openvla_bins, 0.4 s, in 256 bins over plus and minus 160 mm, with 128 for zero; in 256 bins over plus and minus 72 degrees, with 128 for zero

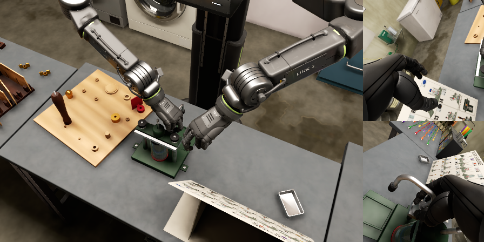R -27 13 1008, 1 58 81, 84 44 -33, 9, tips 12 26 103, 24 44 104, 4 52 105, -9 36 47, -18 35 43. L 48 48 787, -2 59 81, 92 -31 25, 50, tips 12 -8 104, 20 -70 106, 5 -71 105, -8 -34 56, -18 -33 50. Base. Camera 985, 2 -59 -81

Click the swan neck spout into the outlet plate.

128 128 129 128 128 128 0 126 128 128 129 131 130 128 128 128 128 128 128 128 128 128 128 128 128 128 128 128 157 128 128 128 128 128 128 128 128 128 128 128 128 128 128 128 128 128 128
